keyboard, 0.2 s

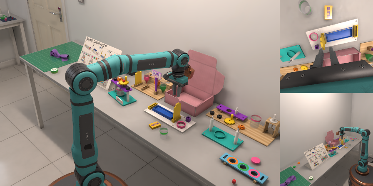R 211 851 1410, 0 100 0, -70 0 72, 20. Base. Camera 1838, 0 51 86, 100 0 0

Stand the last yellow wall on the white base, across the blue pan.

> a25 r15 w45
